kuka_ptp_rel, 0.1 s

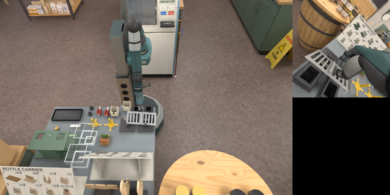R joints 89 37 132 -27 0, 81 -450 894, 0 0 -100, 2 -100 0, 21, tips 16 31 123, 23 67 125, 6 66 124. Torso joints 714. Base. Camera 211 -1336 2067, -6 64 -76, 100 4 -5

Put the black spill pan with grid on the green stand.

GRIP(18.2)
SET_thumb({thumb_x 0.1, thumb_y 2.1, thumb_z 0.2})
SET_index({index_x -0.4, index_y -1.6, index_z 0.5})
